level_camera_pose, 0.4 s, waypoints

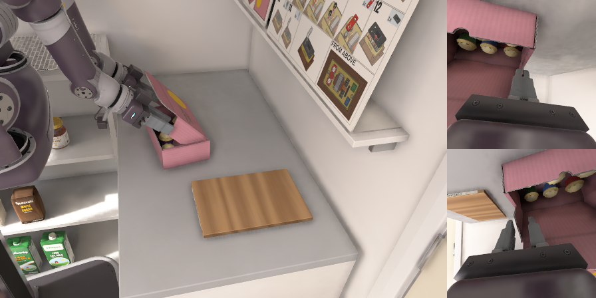R -129 548 775, 73 65 22, -30 1 95, 30. L -184 571 952, 69 65 31, -39 -2 92, 2. Base. Camera 683, 2 63 78, 100 -4 0
R468637444573565522470501595030 L454643488569565531461498592002 B500500500

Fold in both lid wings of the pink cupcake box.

R470633432561579509463519591030 L454643488569565532460496592000
